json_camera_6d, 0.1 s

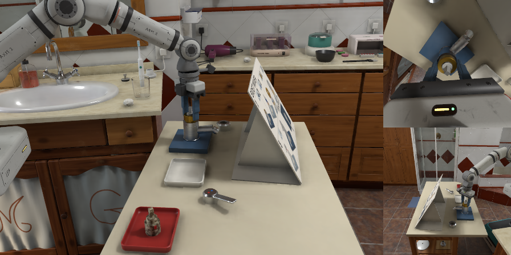R -3 -45 1188, 4 92 39, 60 29 -74, 46. Camera 533, -4 -92 -39
{"arm": {"position": [-0.003, -0.045, 1.188], "rotation": [0.795, -0.269, 0.544, 0.605, 0.288, -0.742], "gripper": 0.046}}

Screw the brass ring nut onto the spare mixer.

{"arm": {"position": [-0.003, -0.044, 1.188], "rotation": [0.829, -0.255, 0.498, 0.558, 0.302, -0.773], "gripper": 0.035}}
